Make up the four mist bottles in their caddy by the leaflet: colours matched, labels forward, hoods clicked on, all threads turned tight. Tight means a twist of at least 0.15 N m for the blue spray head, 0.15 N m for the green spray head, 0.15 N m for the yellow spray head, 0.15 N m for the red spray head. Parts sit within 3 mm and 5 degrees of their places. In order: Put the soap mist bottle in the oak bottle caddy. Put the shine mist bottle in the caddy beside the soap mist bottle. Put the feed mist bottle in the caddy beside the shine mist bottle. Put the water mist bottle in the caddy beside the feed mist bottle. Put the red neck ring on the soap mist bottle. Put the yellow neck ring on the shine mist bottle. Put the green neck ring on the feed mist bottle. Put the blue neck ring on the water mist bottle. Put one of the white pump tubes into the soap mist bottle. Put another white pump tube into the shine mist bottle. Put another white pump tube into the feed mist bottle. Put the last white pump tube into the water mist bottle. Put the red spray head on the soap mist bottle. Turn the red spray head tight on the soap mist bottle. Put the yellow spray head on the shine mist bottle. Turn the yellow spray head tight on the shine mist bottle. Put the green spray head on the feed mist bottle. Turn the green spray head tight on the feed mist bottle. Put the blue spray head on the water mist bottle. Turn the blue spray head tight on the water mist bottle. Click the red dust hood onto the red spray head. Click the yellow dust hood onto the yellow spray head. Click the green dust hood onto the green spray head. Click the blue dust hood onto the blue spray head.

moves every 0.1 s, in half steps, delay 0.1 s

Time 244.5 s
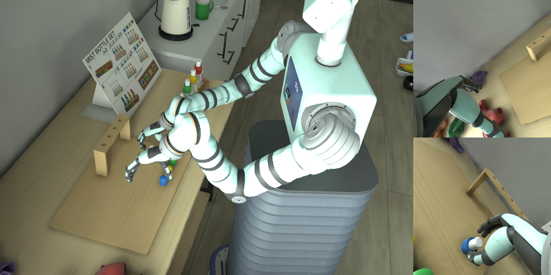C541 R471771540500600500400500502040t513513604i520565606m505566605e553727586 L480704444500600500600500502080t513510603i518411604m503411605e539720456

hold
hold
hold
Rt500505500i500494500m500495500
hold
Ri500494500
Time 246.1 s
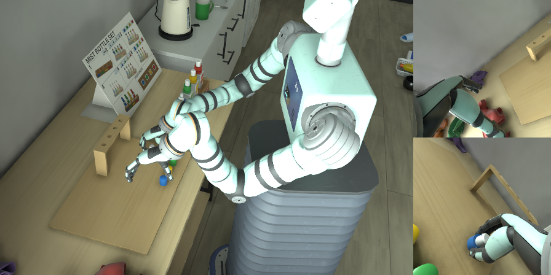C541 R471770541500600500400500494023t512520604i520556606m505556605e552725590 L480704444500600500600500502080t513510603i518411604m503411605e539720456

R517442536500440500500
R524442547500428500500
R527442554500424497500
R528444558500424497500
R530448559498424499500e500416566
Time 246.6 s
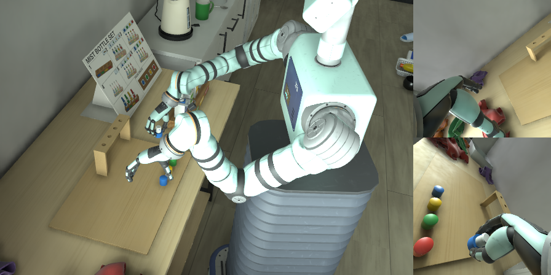C541 R477755554499600501425500434022t512520604i520555606m505555604e551704615 L480704444500600500600500502080t513510603i518411604m503411605e539720456

R528450558498424499500e501434544
R527452559500424497500e498448529
R529452561500422497500e494458518
R530454562500422497500
R530456562500424497500
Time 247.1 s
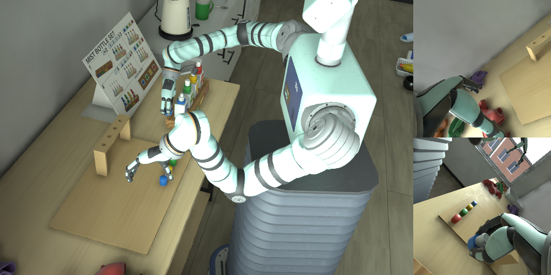C541 R485743571499600501487501401023t512520604i520555606m504555604e551690623 L480704444500600500600500502080t513510603i518411604m503411605e539720456

R532460563500424497500
R534464564500424497500
R535472565501424498500
R528486558501434498500
R519506538501452498500
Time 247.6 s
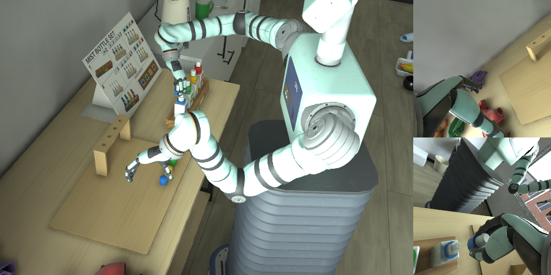C541 R493736588499600500553500415022t512520604i520555606m505555604e548683624 L480704444500600500600500502080t513510603i518411604m503411605e539720456

R511514519501472498500
R506508505501488498500
hold
hold
hold
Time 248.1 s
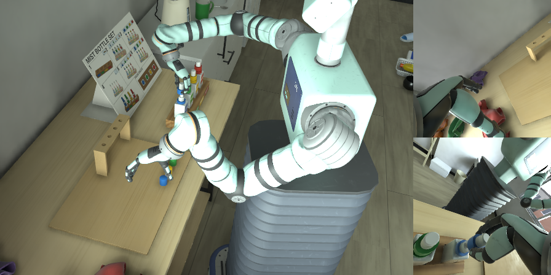C541 R494738591500600500564500423022t512520604i520555606m505555604e546683623 L480704444500600500600500502080t513510603i518411604m503411605e539720456

R503500500
R503506500
R503508500m501495499
R506508499
R506508499
R503508500
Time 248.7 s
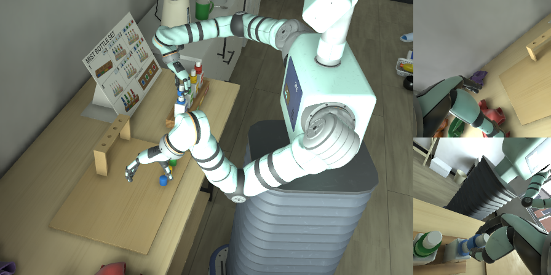C541 R495741591500600500563500423023t512520604i520555606m505556605e547685623 L480704444500600500600500502080t513510603i518411604m503411605e539720456

R503506500
R502506497
R502508497
R501508498
R501508498
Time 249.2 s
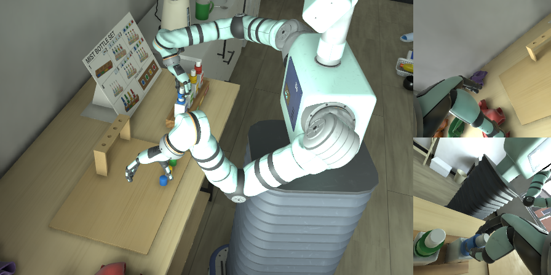C541 R495744591500600500563500423023t512520604i520555606m506556605e547687622 L480704444500600500600500502080t513510603i518411604m503411605e539720456

R503506500
R504502498
hold
hold
R501500498
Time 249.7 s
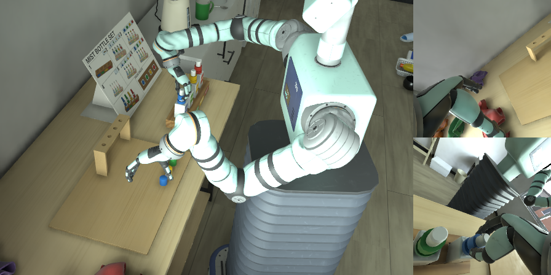C541 R495745591500600500563500423023t512520604i520555606m506556605e547687622 L480704444500600500600500502080t513510603i518411604m503411605e539720456

R501500498500506500500
R502500497500544500500
R504500498500586500500
R506500499500602500500
R504500498500606500500m499494498
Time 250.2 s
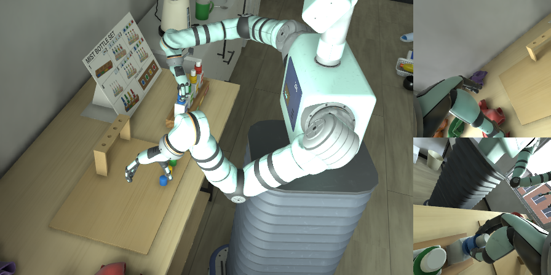C541 R495745591500600501516500401022t511520604i520555606m506556605e557686627 L480704444500600500600500502080t513510603i518411604m503411605e539720456

R502500497499606502500
R501500498500606503500
R501502498502606501500
R502502497499602502500e539460515
R504500495499596502500e535490507
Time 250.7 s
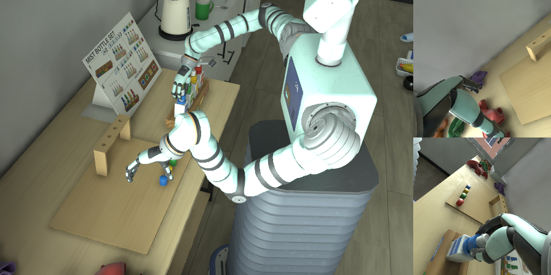C541 R495745591501600501426502433022t511520604i520555606m505556605e573677634 L480704444500600500600500502080t513510603i518411604m503411605e539720456

R503500492499592502500e535542494
R501502496500596503500t505517496e532582482
R500502500500602503500
R500500500500608503500
R500500497502608501500
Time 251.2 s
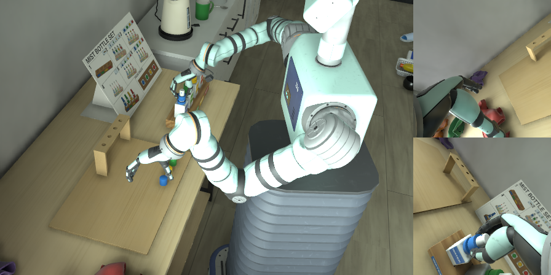C541 R494745591501600499402501520022t511520604i520555606m505556605e579695628 L480704444500600500600500502080t513510603i518411604m503411605e539720456

R500500497502608501500
R500500497503608500500
R501500496503600500500
R501498496503590500500e458610356
R497496498503586502500e461612302
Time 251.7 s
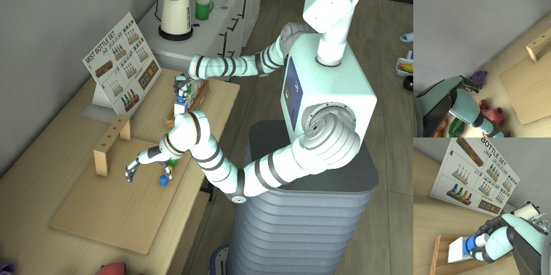C541 R494745591499600498460501592022t512520605i520555606m505555605e568724602 L480704444500600500600500502080t513510603i518411604m503411605e539720456

R498498499504584501500
R505500497502584497500
R506500495502588497500
R505500497504598498500
R505500497504580498500
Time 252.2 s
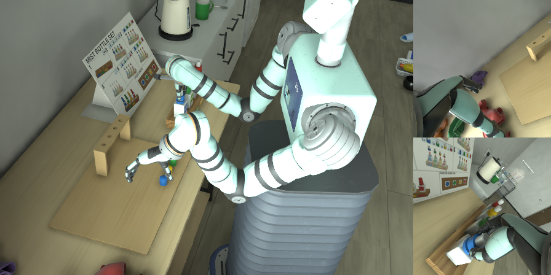C541 R494745592499600499542501591022t512520605i520555606m505555605e551731552 L480704444500600500600500502080t513510603i518411604m503411605e539720456

R504500495502538497500
hold
hold
hold
hold
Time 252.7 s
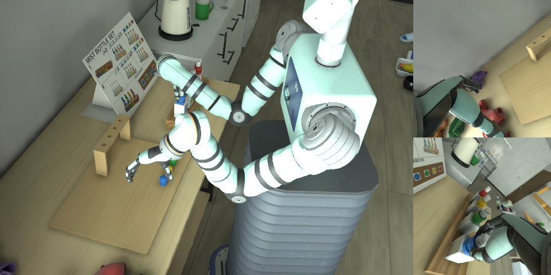C541 R494746591500600500556500583022t512520605i520555606m505555605e546728546 L480704444500600500600500502080t513510603i518411604m503411605e539720456

R501500498500496500500t502509498i499494499m500497499
R501500498500490500500t500499500i500499500m500499500
R500500500499486502500i500501500m500501500
R500498500499478502500t500498500i500502500m500502500
R500498500500448500500t500499500i500502500m500503500
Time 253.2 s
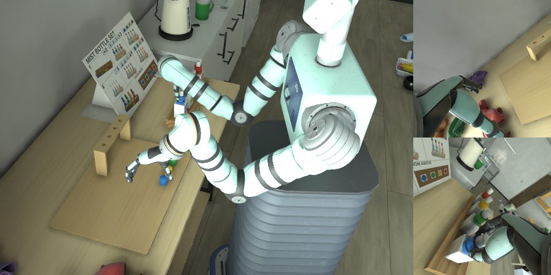C541 R494746591500600500546500589026t513518605i520557606m505556605e549730549 L480704444500600500600500502080t513510603i518411604m503411605e539720456

R500498500500416500500t500498500i500503500m500503500
R501498498499400502500t500493500i500508499m500507500
R502498497499396502500t500495500i500507499
R502496497500396500500t500497500
R502496497498396499500i500501500m501502500
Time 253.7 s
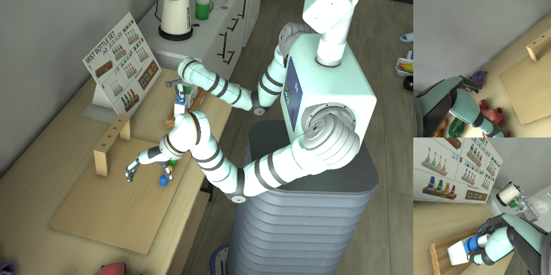C541 R494746591500600502460498591039t513513605i520565605m505564605e569734582 L480704444500600500600500502080t513510603i518411604m503411605e539720456

R501498496497396500500t500501500
R501498496497396500500
R502496497496396499500
R504494495496396499500
R502492497497396500500
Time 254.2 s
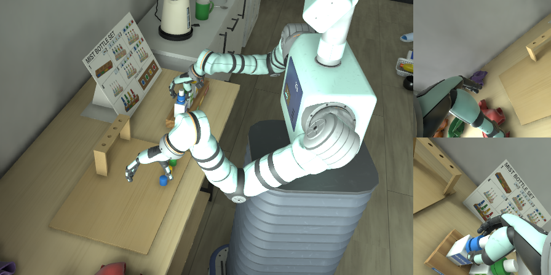C541 R494746590501600501401501517038t513514605i520565605m506564605e583713617 L480704444500600500600500502080t513510603i518411604m503411605e539720456

R503494500497396500500
R502494501496396502500e488426544
R500494500496396502500
R500492500499398502500e456474511
R500492500499398502500e444496497
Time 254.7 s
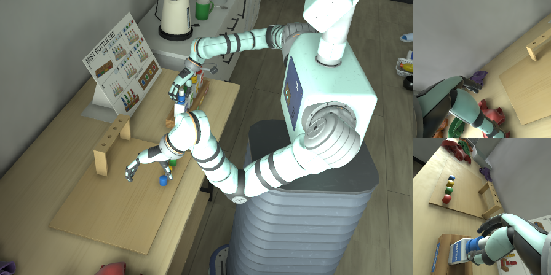C541 R494746590501600501431501427038t513514605i520565605m506564605e578696628 L480704444500600500600500502080t513510603i518411604m503411605e539720455

R500494500497396500500e430502489
R500492500498396499500
R500494497498396499500
R500494497500396500500
R500494500500396500500
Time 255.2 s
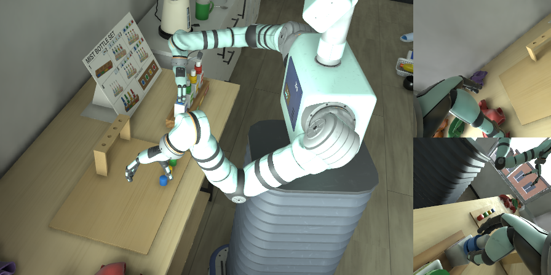C541 R494746590500600500522500402038t513514605i520565605m506564605e557695623 L480704444500600500600500502080t513510603i518411604m503411605e539720456

R500492500500402500500
R498492499501440498500
R500494497503478500500
hold
hold
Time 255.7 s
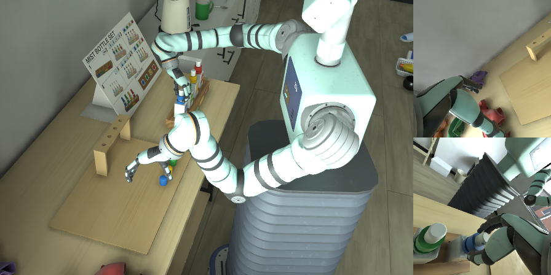C541 R494746590500600500564500423038t513514605i520565605m506564605e547693619 L480704444500600500600500502080t513510603i518411604m503411605e539720456

Rt500503500i500497500m500497500
Rt500506500i500495500m500495500
Ri500495500
Rt500505500i500495500m500495500
Rt500505500i500495500m500495500
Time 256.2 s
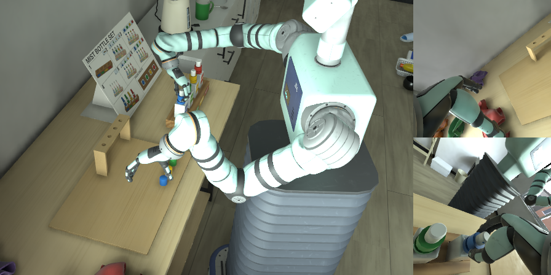C541 R494746590500600500564500423028t513519605i520560605m506559605e547693619 L480704444500600500600500502080t513510603i518411604m503411605e539720456

Rt500500499i500497500m500495500
Ri499500500m500495500
Rt500506498i499496499m500498499
Rt501518496i499492498m499495498
Rt502523494i499489497m499494497
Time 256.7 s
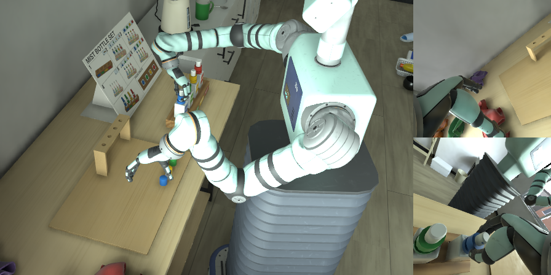C541 R494746590500600500564500423024t512520604i520558605m505555605e547693619 L480704444500600500600500502080t513510603i518411604m503411605e539720456

R501496498500508500500m499493497
R501496498500546500500t503519495m500492497
R504498498500584500500t503518495i498489497
R503498500499602502500t503519494i498488497e579518526
R502498501499606502500t504522493i498487496m500491496
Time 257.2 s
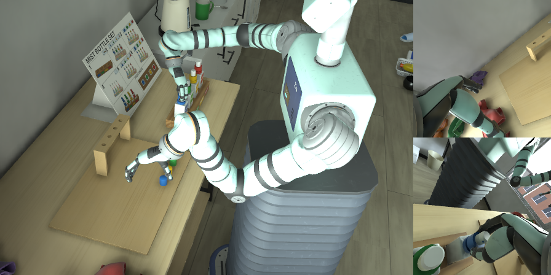C541 R494746590500600501516501401022t512522604i520558605m505555605e558695624 L480704444500600500600500502080t513510603i518411604m503411605e539720456

R503498500499606502500t504525491i498486495m500490495
R501498498499606502500t504526490i498485495m499489495
R501498498499606502500e576500513
R503498500500606503500m499490496
R503498500500606503500e551510499
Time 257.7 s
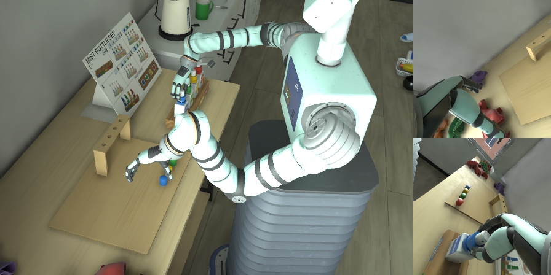C541 R494746591501600501425501434021t512522604i520557605m504554604e578694629 L480704444500600500600500502080t513510603i518411604m503411605e539720456

R502498497499604502500
R502498497499604502500e523564467
R501498498500606503500
R501498498502608504500
R501498498502608501500
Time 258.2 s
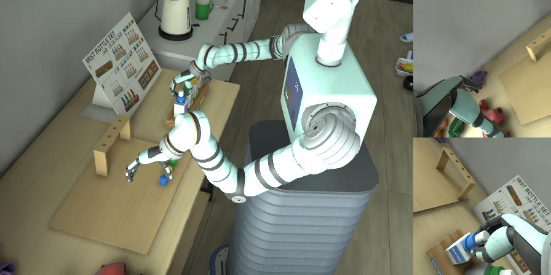C541 R494746591500600499404501527021t512523604i521557605m504554604e582710620 L480704444500600500600500502080t513510603i518411604m503411605e539720456

R501498498502608501500e456598394
R502498497503608500500
R502496497503608500500
R501496496503606500500
R501496496503606500500
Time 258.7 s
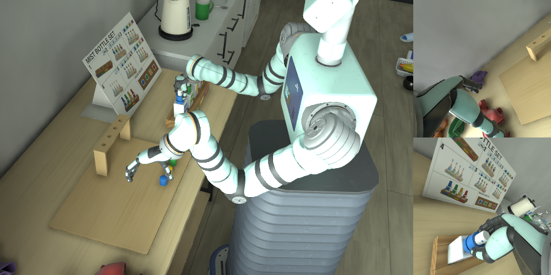C541 R494746592499600498472502596021t512523604i521557605m504554604e568734581 L480704444500600500600500502080t513510603i518411604m503411605e539720455

R505498494504606498500
R505498494504606498500
R505498494502598497500
R503498492502560497500
R502498494
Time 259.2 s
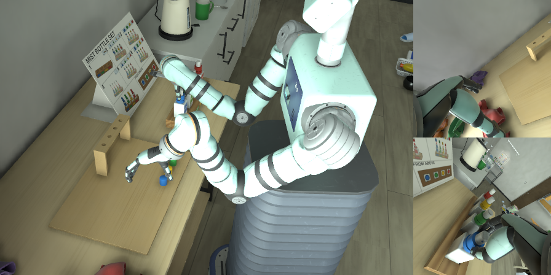C541 R494746591500600499554501584021t512523604i521557605m504554604e548728547 L480704444500600500600500502080t513510603i518411604m503411605e539720456

R503498500503504500500t505522493i497486496m500491497
Rt504517495i498488497m501494498
R503496500
hold
R501498498500498500500t501511497i499493498m500496499
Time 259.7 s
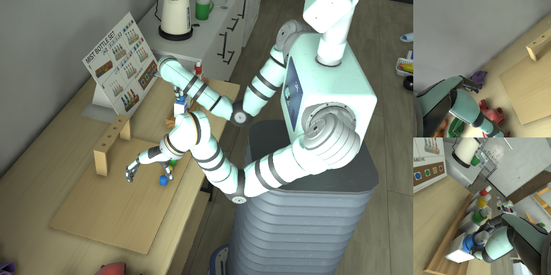C541 R495746591500600500556500583022t514522604i520558605m506554604e547728546 L480704444500600500600500502080t513510603i518411604m503411605e539720456

R501498498500494500500t500502500i499499500m499499500
R503496500500490500500t500499500i499501500m499501500
R502496501500486500500t500499500i500502500m499502500
R502498501499470502500t500499500i500502500m500503500e526520535
R502498501499436502500t500498500i500502500m500503500
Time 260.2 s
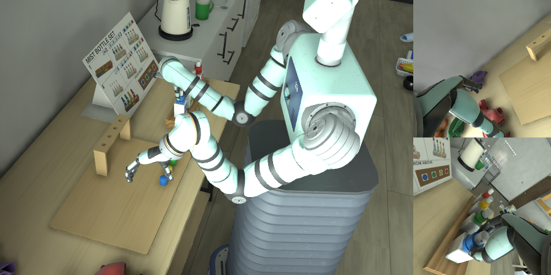C541 R494746591500600500543500590026t514520605i520560606m505556605e551731550 L480704444500600500600500502080t513510603i518411604m503411605e539720456

R502498504500410500500t499493500i500506500m500507500
R500496503500400500500t499491500i500508500m500510500
R502496501500396500500i500506500e578494660
R503498500498396499500
R503500500497396498500
